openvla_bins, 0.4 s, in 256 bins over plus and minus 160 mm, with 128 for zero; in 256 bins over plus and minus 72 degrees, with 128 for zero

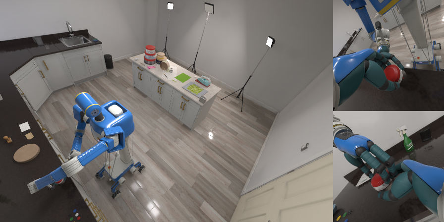R -900 582 1172, 23 90 -38, -95 13 -28, 55, tips 15 13 124, 21 82 125, 4 83 125. L -892 563 1146, -13 69 71, 5 72 -69, 56, tips 15 -9 124, 21 -80 125, 4 -80 125. Base. Camera 1527, 12 -69 -72

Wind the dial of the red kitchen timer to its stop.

127 128 128 129 120 120 106 128 128 128 128 128 128 128 128 128 128 129 127 118 182 183 108 128 128 128 128 128 128 128 128 128 128 128 128
